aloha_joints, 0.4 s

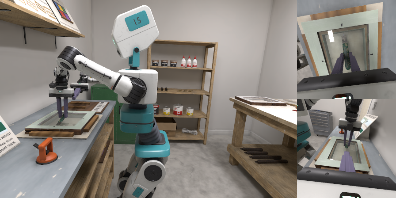R joints 72 60 -69 80 -35 77 -80, 497 -190 140, -3 92 -40, 100 4 0, 0. L joints 118 2 -122 75 -54 72 151, 491 -3 67, 0 1 -100, 100 3 0, 22. Torso joints 329. Base. Camera -1 1031 412, -2 -98 -21, -100 1 4
[2.059, 0.033, -2.125, 1.316, -0.935, 1.251, 2.640, 0.17, 1.257, 1.047, -1.205, 1.395, -0.605, 1.344, -1.400, 0.00, 0.329, 0.000, 0.000, 0.000]

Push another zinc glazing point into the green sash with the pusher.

[2.065, 0.059, -2.129, 1.342, -0.939, 1.243, 2.636, 0.00, 1.257, 1.047, -1.205, 1.394, -0.606, 1.344, -1.400, 0.00, 0.329, 0.000, 0.000, 0.000]
